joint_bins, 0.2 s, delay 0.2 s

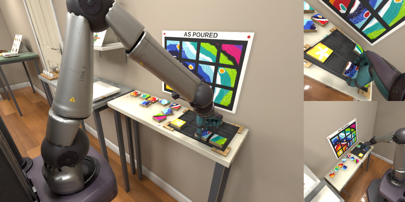R joints 18 21 -16 111 61 29 -82, 504 -183 30, 1 1 -100, 100 2 1, 37, tips 15 11 124, 15 83 126, 6 44 74, -10 42 63, -22 40 58. Torso joints 564. Base. Camera -20 -402 437, 64 62 -45, 69 -73 -2

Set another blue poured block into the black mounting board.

127 125 131 124 121 141 122 98 128 128 128 128 128 128 128 128 128 128 127 128 129 128 129 128 128 128 128
